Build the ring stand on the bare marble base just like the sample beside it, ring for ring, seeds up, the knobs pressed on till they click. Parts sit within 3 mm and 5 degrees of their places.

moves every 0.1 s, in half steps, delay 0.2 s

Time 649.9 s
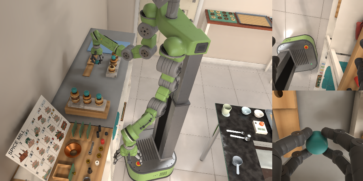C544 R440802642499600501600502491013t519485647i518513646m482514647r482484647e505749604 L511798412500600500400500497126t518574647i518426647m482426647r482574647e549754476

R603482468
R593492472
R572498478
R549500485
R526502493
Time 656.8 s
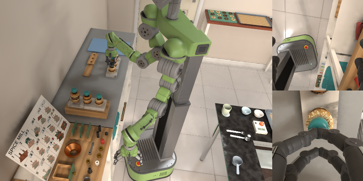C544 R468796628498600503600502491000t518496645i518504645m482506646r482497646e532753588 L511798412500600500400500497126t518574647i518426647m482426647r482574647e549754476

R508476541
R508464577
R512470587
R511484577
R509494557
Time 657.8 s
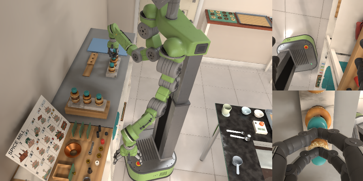C544 R470791649500600500600500491000t519496645i518504645m482506646r482497646e524747597 L510798412500600500400500497126t518574647i518426647m482426647r482574647e549754475

R504526499t500517490i500474484m500476484r500525483
R504534499t500528481i500461469m500462470r500538468
R504536499t500530479i500459466m500459467r500541465
Rm500459468
Rt500530480i500458467r500541466
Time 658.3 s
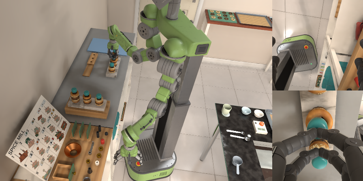C544 R470793649498600503600502491000t518495644i518504644m482506645r482497645e524749597 L511798411500600500400500497126t518574647i518426647m482426647r482574647e549754475

hold
R506530500t500531480m500459468
R506512500
R507492507
R508476541
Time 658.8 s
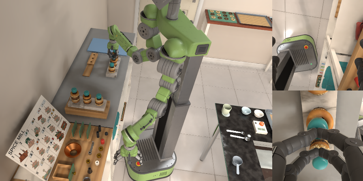C544 R470793650498600503600502491000t518495644i518504644m482506645r482497645e524750597 L511798412500600500400500497126t518574647i518426647m482426647r482574647e549754476

R509464575i500457466
R510470585
R511482577i500457465
R509494557
R507496537
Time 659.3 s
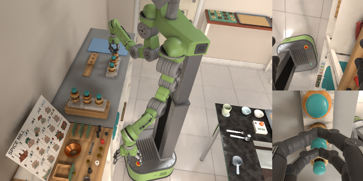C544 R472787663500600500600500491000t518495645i518504645m482506645r482497645e520745604 L510798412500600500400500497126t518574647i518426647m482426647r482574647e549754475

R505498517
Rt500528481i500459468m500461471r500539469
R501500499t500522486i500466477m500468479r500532477
Rt500516490i500475484m500477486r500524485
Rt500509495i500484492m500486493r500515492
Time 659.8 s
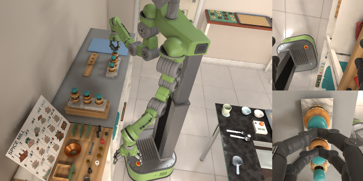C544 R472787670500600500600500491000t518495645i518504645m482506645r482497645e517743610 L510798412500600500400500497126t518574647i518426647m482426647r482574647e549754475

R503500500t500502498i500494497m500496498r500505497
R501506501t500500499i500499499m500500499r500500499
R501512501t500500499
R501516501t500501499m500499499
R503520500
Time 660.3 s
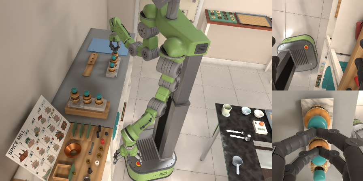C544 R472788670500600500600500491000t518492646i518505646m482508645r482495645e517743610 L510798412500600500400500497126t518574647i518426647m482426647r482574647e549754475

R504526499t500498501i500502502m500503502r500497502
R504536499t500499501m500502502r500498502
R504536499i500502502m500500501r500499501
Ri500501502m500497500r500501500
Rt500500501
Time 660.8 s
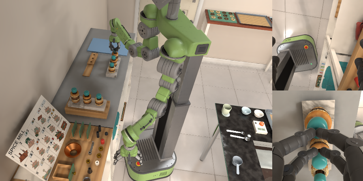C544 R472789671499600503600502491000t518491645i518504645m482511647r482493647e517745610 L511798411500600500400500497126t518574647i518426647m482426647r482574647e549754475

Rm500496500r500502500
R503532500t500496501i500509502m500505500r500493500
R504516499t500489502i500517503m500511500r500488500
R504494504t500481502i500526503m500516500r500483500
R507476537t500472503i500533502m500517500r500482500
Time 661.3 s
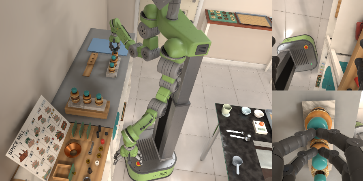C544 R472790671499600503600502491000t518491644i518505644m482510647r482491647e517746610 L511798411500600500400500497126t518574647i518426647m482426647r482574647e549754476

R508466574t500477501i500535499m500517500r500482500
R511468598t500491500i500513500
R514476607t500500499i500499501
R514482607t500503500i500492501
R514484604
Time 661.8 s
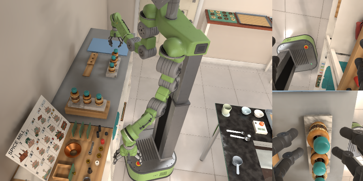C544 R473784686500600500600500491063t518463647i518542646m482533647r482467647e514740620 L510798412500600500400500497126t518574647i518426647m482426647r482574647e549754475

R509488584
R507490561
R506494530
R504496510
hold
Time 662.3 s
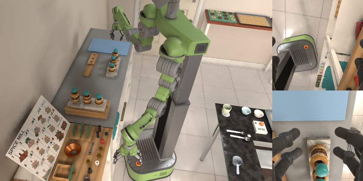C544 R475781707500600500600500491053t518466647i518535647m482534647r482465647e509731638 L510797412500600500400500497126t518574647i518426647m482426647r482574647e549754475

R503498497
hold
hold
R503500500
R503500500
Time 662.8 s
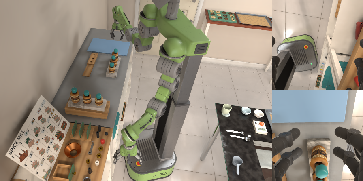C544 R475781708500600500600500491053t518466647i518535647m482534647r482465647e509731639 L510798412500600500400500497126t518574647i518426647m482426647r482574647e549754475

hold
hold
R501500477t500502500i500498500m500498500r500503500
R498502453t500504499i500495499m500495499r500506499
R495508423t500514497i500480495m500480495r500520495
R494508405t500502500i500497500m500497500r500503500
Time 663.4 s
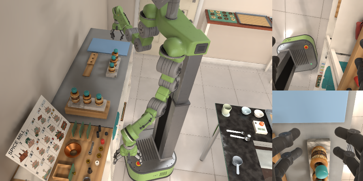C544 R475781707500600501600500491053t518466647i518534647m482534647r482466647e509731638 L510797412500600500400500497126t518574647i518426647m482426647r482574647e549754475

R494510392i500503501m500504501r500496501
R494512392
R494530411m500504501
R496546436
R499548466
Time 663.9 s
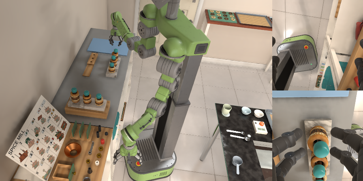C544 R474784684500600501600500491043t518470646i518529646m482529646r482471646e514740620 L510798412500600500400500497126t518574647i518426647m482426647r482574647e549754475

R501538489
R501522499
hold
hold
hold
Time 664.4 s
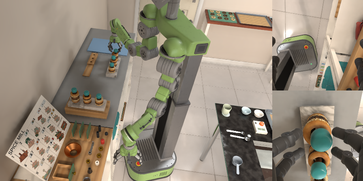C544 R473794675500600500600500491045t518470646i518530646m482531647r482470646e516746613 L510798412500600500400500497126t518574647i518426647m482426647r482574647e549754475

hold
hold
R501498501
hold
hold
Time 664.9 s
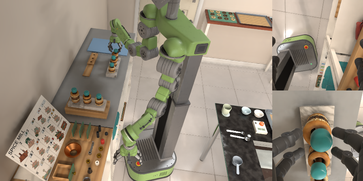C544 R473793675500600500600500491045t518470646i518530646m482531647r482470646e516746613 L510798412500600500400500497126t518574647i518426647m482426647r482574647e549754475

hold
Rt500505500i500496500m500495500r500505500
hold
Rt500505500i500496500m500495500
Rt500505500i500496500m500495500r500504500
Rt500505500i500496500m500495500r500504500
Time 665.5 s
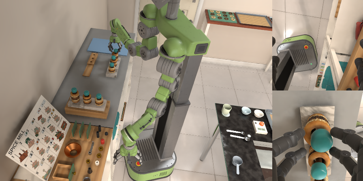C544 R473793675500600500600500491037t518474646i518527646m482527647r482474646e516746613 L510798412500600500400500497126t518574647i518426647m482426647r482574647e549754475

Rt500505500i500496500m500495500r500504500
Rt500505500i500496500m500495500r500504500
Rt500505500i500496500m500495500r500504500
Rt500505500i500496500m500495500r500504500
Rt500505500i500496500m500495500r500504500
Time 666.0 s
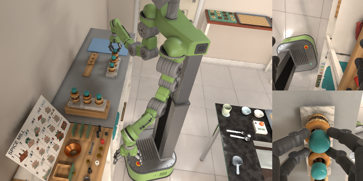C544 R473793675500600500600500491024t518482646i518521646m482520647r482479646e516746613 L510798412500600500400500497126t518574647i518426647m482426647r482574647e549754475

Rt500499500i500496500m500500499r500504500
Ri500501500m500501499r500504500
Ri500501500m500501500r500504500
Rr500505500
Rr500502500
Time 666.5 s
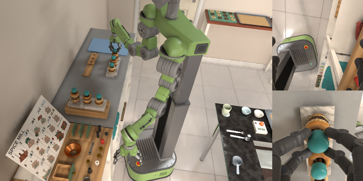C544 R473793675500600500600500491020t518483647i518519646m482518646r482485646e516746613 L510798412500600500400500497126t518574647i518426647m482426647r482574647e549754475

Rt500504498i500495498m500495498r500504498
Rt500505498i500492497m500493497r500506497
Ri500493498
Rt500502500i500496499m500497499r500503499
hold
hold
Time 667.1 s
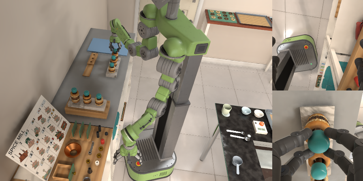C544 R473793675500600500600500491017t518485646i518518646m482516646r482487646e516746613 L510798412500600500400500497126t518574647i518426647m482426647r482574647e549754475

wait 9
Rt500501500i500498500m500499500r500502500
Rt500499500i500499500m500499500r500501500
Ri500501500m500501500r500499500
Rt500498500i500502500m500502500r500498500
Rt500498500i500503500m500503500r500497500
Rt500497500i500503500m500503500r500497500
Rt500491500i500508500m500509500r500489500
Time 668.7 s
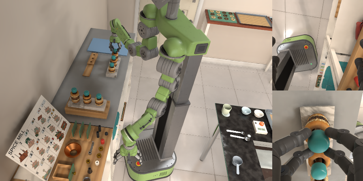C544 R473793675500600500600500491021t518483646i518519646m482518646r482486646e516746613 L510798412500600500400500497126t518574647i518426647m482426647r482574647e549754475

Rt500486500i500514500m500514500r500484500
Rt500487500i500513500m500513500r500484500
Ri500507500
hold
hold
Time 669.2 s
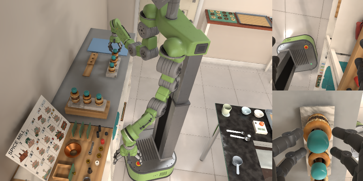C544 R473793675500600500600500491048t518469647i518532646m482531646r482470647e516746613 L510798412500600500400500497126t518574647i518426647m482426647r482574647e549754475

hold
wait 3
R503488500
R503470500
R504454516
R507448543
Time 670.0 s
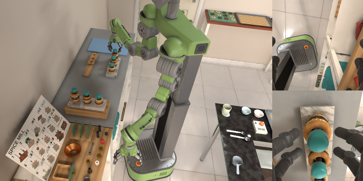C544 R473792675500600501600500491053t518466647i518534646m482534646r482466647e516745613 L510798412500600500400500497126t518574647i518426647m482426647r482574647e549754475

R508456571
R510474591
R511488601
R511492601
R512492587
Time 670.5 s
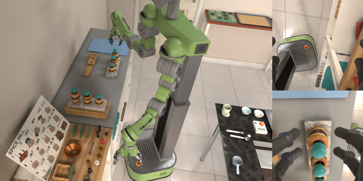C544 R474783690500600500600500491053t518466647i518534646m482534646r482466647e512738623 L510798412500600500400500497126t518574647i518426647m482426647r482574647e549754475

R510492564
R507494537
R505496514
hold
hold
